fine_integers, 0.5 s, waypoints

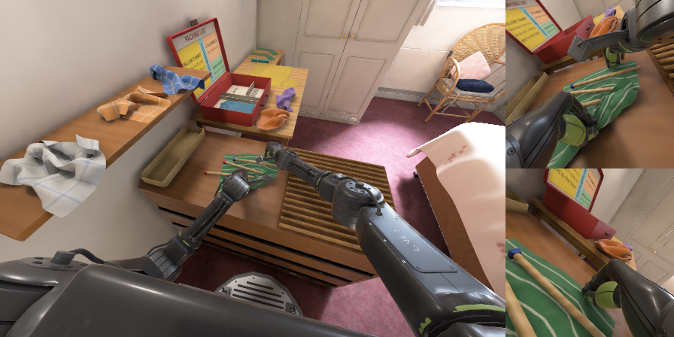R 688 68 706, 30 24 -93, 90 27 35, 0, tips 13 44 125, 21 50 125, 4 50 126, -13 47 121, -28 49 109. L 487 125 714, 14 -13 -98, -92 -39 -8, 0, tips 15 -36 125, 21 -49 125, 4 -51 126, -12 -47 122, -28 -49 109. Base. Head 12 50. Camera 96 17 1316, 63 13 -77, 21 -98 0
68830,6763,70649,17521,24174,5650,0,1333,4391,12476,2125,4983,12550,374,4972,12551,-1266,4692,12120,-2796,4905,10894,48675,12482,71403,25724,-17238,3025,0,1550,-3557,12486,2062,-4941,12520,418,-5073,12559,-1233,-4682,12193,-2797,-4932,10933,0,0,0,2083,8722

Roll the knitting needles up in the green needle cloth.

68861,6650,70418,17547,24161,5608,0,1646,5640,12057,2014,4114,12210,430,4599,12364,-1266,4686,12121,-2787,4902,10894,48074,12068,72853,25463,-17664,2654,0,1545,-4758,12186,2061,-4541,12420,367,-4851,12512,-1233,-4672,12191,-2787,-4929,10933,12,-1,-2,2061,8725
